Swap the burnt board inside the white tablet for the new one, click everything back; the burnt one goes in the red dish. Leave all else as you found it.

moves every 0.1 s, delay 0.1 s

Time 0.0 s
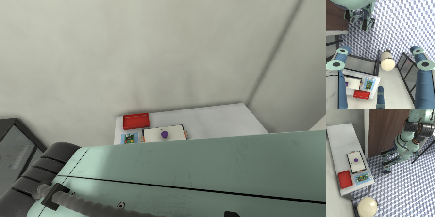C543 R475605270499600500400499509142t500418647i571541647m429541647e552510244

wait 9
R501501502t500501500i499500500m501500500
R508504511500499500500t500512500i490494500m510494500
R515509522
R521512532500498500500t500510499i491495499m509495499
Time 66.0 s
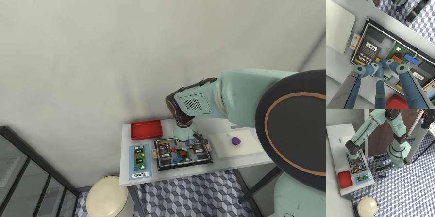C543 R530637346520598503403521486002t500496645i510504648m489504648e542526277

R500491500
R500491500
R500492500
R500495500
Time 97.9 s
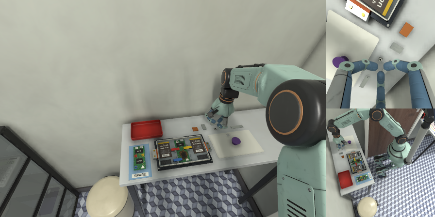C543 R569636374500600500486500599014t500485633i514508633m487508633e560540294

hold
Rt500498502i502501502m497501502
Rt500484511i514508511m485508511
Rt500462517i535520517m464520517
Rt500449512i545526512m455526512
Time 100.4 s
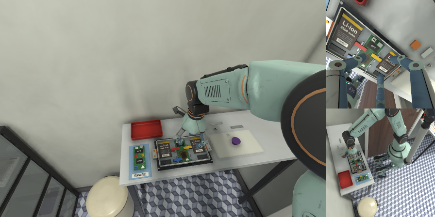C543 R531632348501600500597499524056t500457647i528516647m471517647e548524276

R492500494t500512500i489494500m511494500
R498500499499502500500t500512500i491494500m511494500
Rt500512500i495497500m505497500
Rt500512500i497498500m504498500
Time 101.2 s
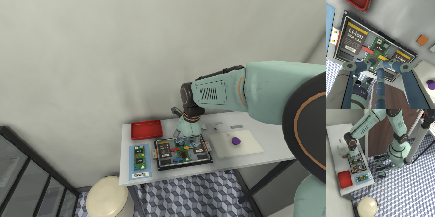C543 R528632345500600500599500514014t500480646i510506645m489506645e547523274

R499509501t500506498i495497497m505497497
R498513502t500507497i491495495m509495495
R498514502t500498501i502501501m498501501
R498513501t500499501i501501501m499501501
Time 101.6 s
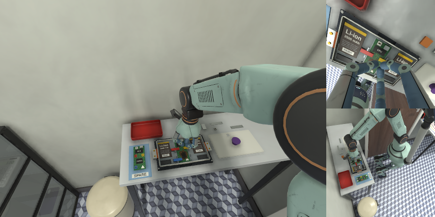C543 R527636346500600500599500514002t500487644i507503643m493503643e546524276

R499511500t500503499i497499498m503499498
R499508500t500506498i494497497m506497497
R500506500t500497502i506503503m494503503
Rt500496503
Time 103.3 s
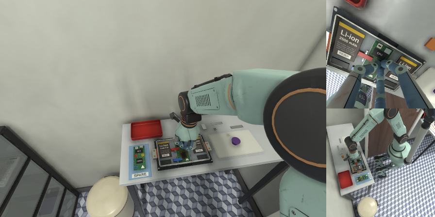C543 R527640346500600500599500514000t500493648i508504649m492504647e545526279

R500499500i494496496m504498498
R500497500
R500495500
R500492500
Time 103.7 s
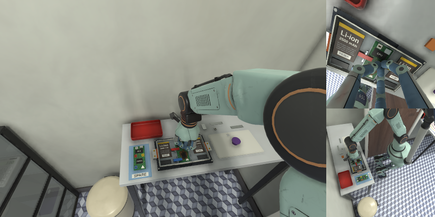C543 R527640346500600499599500514000t500493646i507504648m493504646e546526278

R500491500
R500489500
R500489500
R500493500
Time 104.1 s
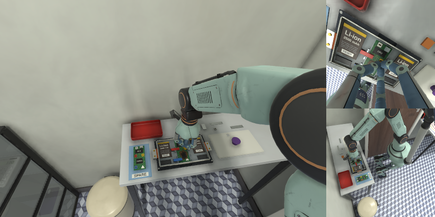C543 R527636346500600500599500514000t500493647i507504647m493504646e546525277

hold
hold
R500500500
R502495499
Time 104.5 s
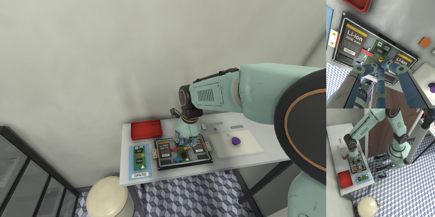C543 R527634346500600500599500514000t500493647i507504647m493504646e546524276

R505491498
R504494498
hold
R500500500
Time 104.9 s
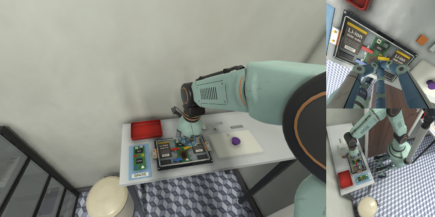C543 R528632345500600500599500514000t500493647i507504647m493504646e547523274

hold
R500500500500499500500
R499503500500494500500t500501499i497498498m501499499
R498507500500488500500t500495500i502501499m497502500
R498508500500485500500t500493500i505503499m495503500
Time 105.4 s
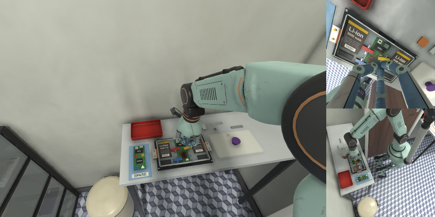C543 R528632345500600500598500520000t500493647i507504647m493504646e547523274

R499507500500485500500t500494500i505503500m495503501
R499506499500485500500t500496500
R499508499500486500500
R499512499500491500500m499500500
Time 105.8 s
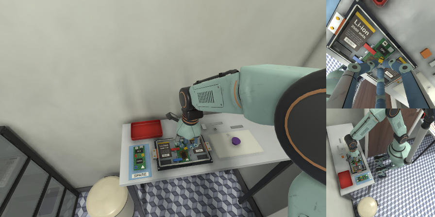C543 R527636345500600500591500542012t500486646i512507647m488507647e546524276

R499514500
R499509500
hold
R500501500
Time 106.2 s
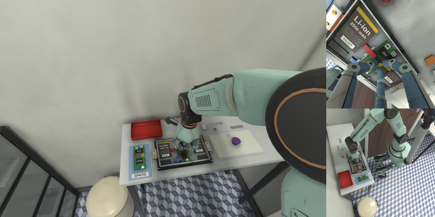C543 R527640345501600500588500547012t500485646i512507647m488507646e546526278

hold
Rm499501501
Rm499502501
Rt500505500i496497500m504499501
hold
Rt500505500i495497500m504498500
Rt500505500i495497500m505497500
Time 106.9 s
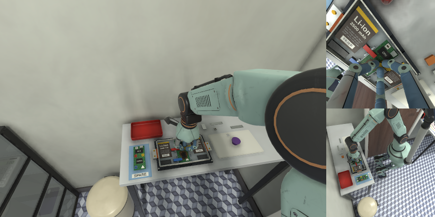C543 R527640345500600500588500547006t500489647i510505647m490505647e546526278

Rt500505500i495497499m505497499
Rt500505500i499500499m502500499
Rt500503498i493497496m506497496
R500500500
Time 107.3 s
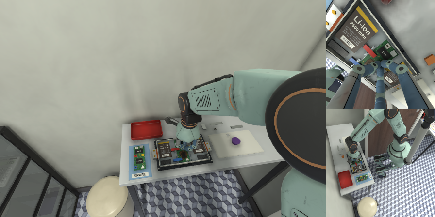C543 R527640345500600500588500547001t500493647i508504648m491504648e546526278

R500498500t500503497i491495495m509496495
R500497500t500508495i486492491m514493491
R499497500t500510494i483490489m517491489
R499496500
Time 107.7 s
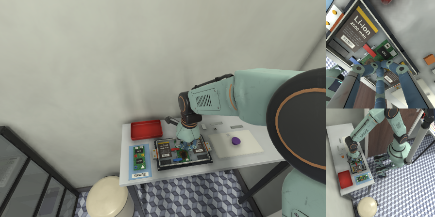C543 R527639345500600500588500547000t500494646i507504647m492503647e546525278

R500495500t500508496i487492492m513493492
R500493500t500509495i486492490m514493491
R500490500t500507496i488493492m512494493
R500489500t500501499i495497497m505498498
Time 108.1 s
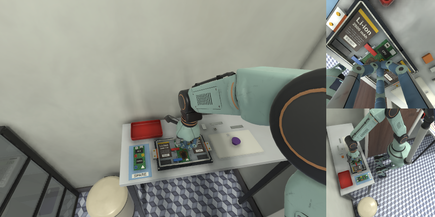C543 R527637345500600500588500547000t500494646i506503647m493503646e546525277

R500491500t500500499i496498498m504499498
R500495500
hold
hold
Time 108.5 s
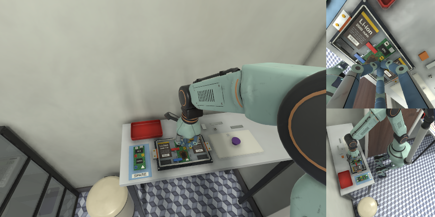C543 R527633345500600500588500547000t500492646i507504647m493503647e546524275

hold
R498501513500484501500
R497501525499468502500
R497501528497460503500t500502499
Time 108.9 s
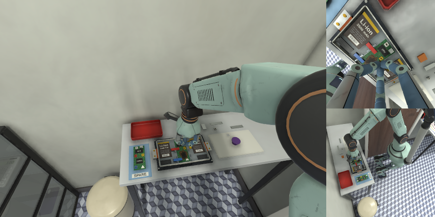C543 R526633348500600500583500555000t500492646i507504647m493503646e546525277

R497501526497457502500t500503499i495497497m505498497
R497501525498456502500
R496502525497457502500m505498498
R496508528497460501500
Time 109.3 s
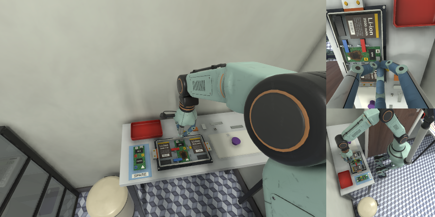C543 R525634359498600495533505594000t500492646i507503647m493503646e544533286

R496516528498466500500
R497521518499481500500
R499522508500493500500t500503499
R500513502
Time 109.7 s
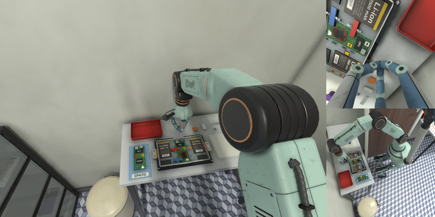C543 R524640369501600490487510599000t500492646i507503647m493503647e541544297

hold
hold
hold
Rt500502499i496498498m504499498
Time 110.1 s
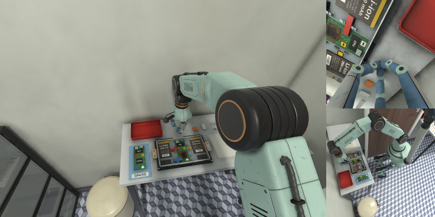C543 R524643370501600491485509598000t500492646i507503647m493503647e541546298

Rt500498500i500501499m500501499
Rt500494501i504503500m496503500
Rt500494500i506504500m495504500
Ri507504501m494504501
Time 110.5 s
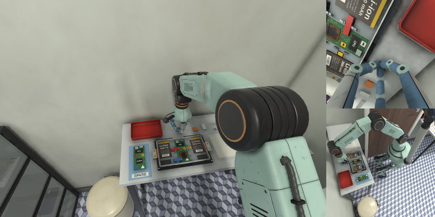C543 R524643370501600491485509598005t500488647i508504646m491504646e541546298

R500500500t500498500i504502500m497502500
Ri501501500m499501500
hold
R500493499500499500500
R500482498501497500500
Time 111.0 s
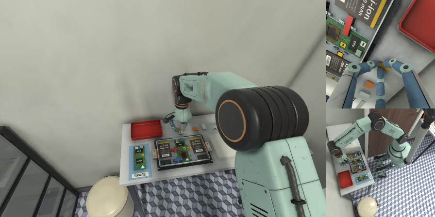C543 R524643370501600491486509599013t500485646i513507646m487507646e541546298

R498477494501487500500
R497479486501471501500
R496486480502461501500
R496491478502458501500
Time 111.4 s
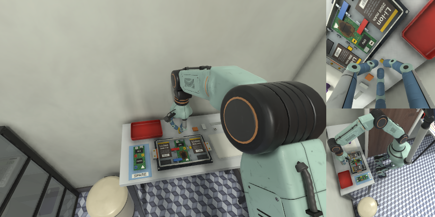C543 R523635367502600493464507593013t500485647i513507646m487507646e541540293

R496496479501458501500
R496498480501458502500
R496499480501459502500
R496499478500459502500
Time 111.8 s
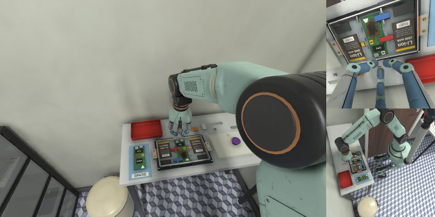C543 R521632358503600499415504553013t500485647i513507646m487507646e542531284

R496499477500461502500
R496498476500464502500
R496498481499474502500
R498499491499488501500
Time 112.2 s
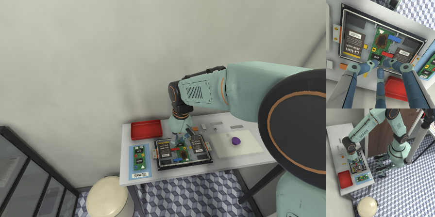C543 R519632348501600501400501496013t500485647i513507646m487507646e544525277

hold
hold
R502511499500500500500
R504521498500499500500
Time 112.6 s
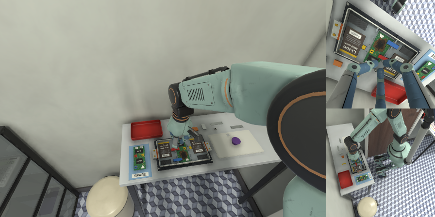C543 R519632345500600500401500485013t500485647i513507646m487507646e544524275

R504522498
R503518499
R501510500
hold
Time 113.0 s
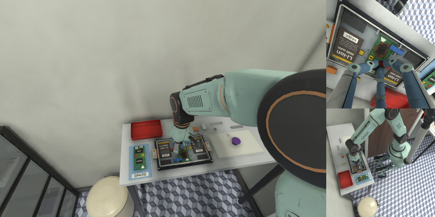C543 R520640345500600500401500484013t500485647i513507646m487507646e543526278

hold
Rt500505500i496498500m503498500
hold
Rt500505500i496498500m504498500
Rt500505500i496497500m499501500
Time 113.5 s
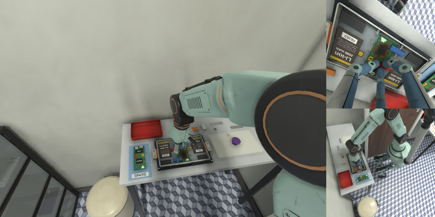C543 R520641345500600500401500485008t500489647i511506647m489506646e543527279

Rt500505500i500500499
Rt500501500i498499499m501499500
R500501500t500503497i493496496m507496497
Rt500504497m508495496
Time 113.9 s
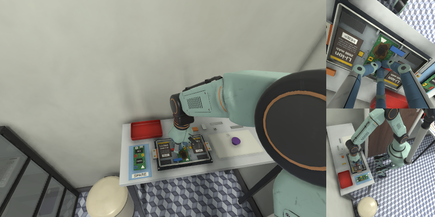C543 R520641345500600500401500485004t500493647i509505646m490506646e543527279

Ri493496496
R500500500t500505498i492496496m508496496
R500499500t500505497i490495495m509495495
R500498500
R501497500
R501495500t500505498m510495495
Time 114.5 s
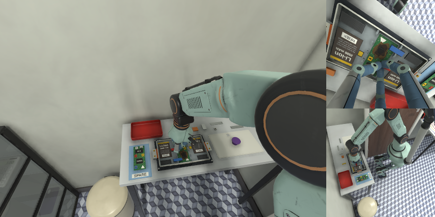C543 R520641345500600500401500485001t500495645i508504646m491504646e543526279

R501495500t500506497i489494494m511495494
R500494500t500507496i488493492m512494493
R500492500t500508496i487493492m512494493
R500490500t500505498i491496495m508496496
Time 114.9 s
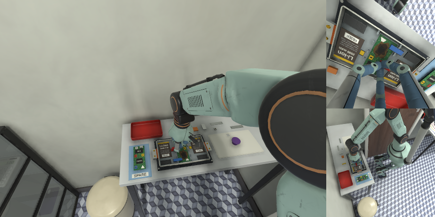C543 R520638345500600500401500485000t500494645i508504646m491504646e544526277

R500489501
R500492500t500505497
Rt500506496i490495494m510496494
Rt500507496i489494493m511495493
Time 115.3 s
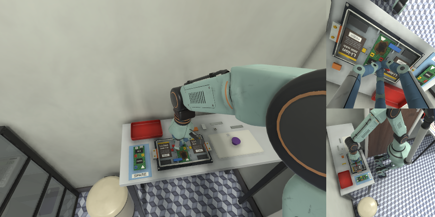C543 R520634345500600500401500485000t500494646i508504646m491504646e544524276

Rt500506497i490495494m510496495
R500500502500503500500t500505498i491495495m508496496
R505500511500516499500t500504498i493496496m507497496
R509499521500531498500t500503498i494497497m506498497
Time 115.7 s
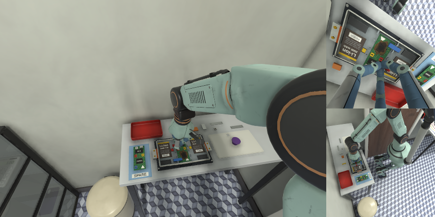C543 R520634345500600500401500486000t500494646i507504646m492504646e544524276

R510499524500541497500
R510500522499544497500
R510500521499545498500
R509500521499545498500
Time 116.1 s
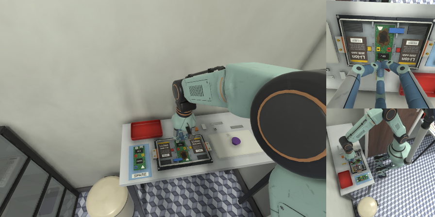C543 R525634354503600498409504541000t500494645i507504646m492504646e544529282

R509500520499545498500t500499501i499500500m501500500
R510502522498545498500t500501499i496498498m503499498
R511508526498539498500
R512515528499532499500t500502499m504498498
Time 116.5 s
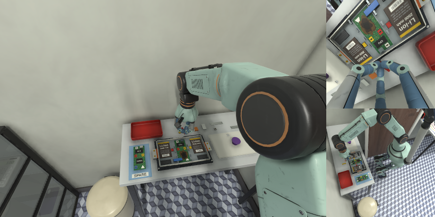C543 R529634363503600493456507589001t500493646i508505646m492504646e544536290

R508521518500518500500
R504522507
R501513501
hold
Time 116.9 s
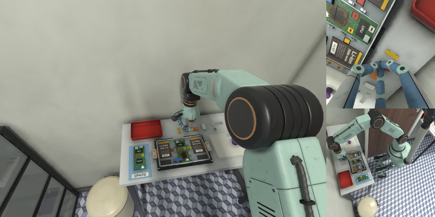C543 R533642371501600491485509598000t500493646i507504646m492504646e545545298

hold
hold
Rt500501499i497499498m503499498
Rt500497500i501501499m500501499
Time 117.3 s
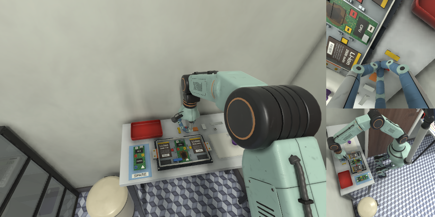C543 R533643371501600492484509598000t500493646i507504646m492504646e545545298

Rt500493500i504503500m497503500
Rt500493501i505503501m496503501
Ri505503501m496503501
hold
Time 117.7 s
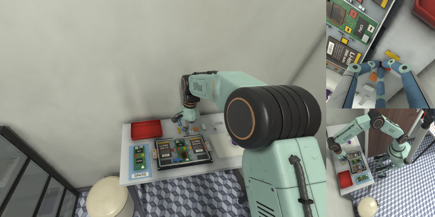C543 R533643371501600492484508598010t500486646i511506646m489506646e545545298

R499492499i501501500
R499480497
R496475487501489500500
R492478472501472500500
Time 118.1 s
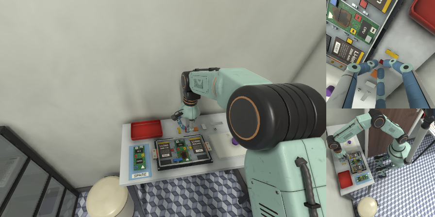C543 R532638370501600492482508598014t500485647i513508646m487508646e545543296

R489486464501461501500
R489493464502456502500
R491498468502456502500
R491499469501455502500
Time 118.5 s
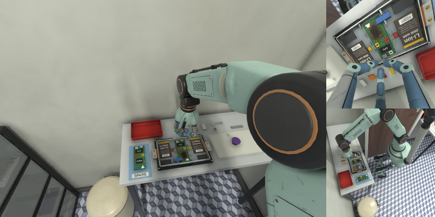C543 R528632355503600497430504571014t500485647i513508646m487508646e545531284

R491499468500455502500
R490498466500455502500
R491498467500460502500
R491499468499467502500
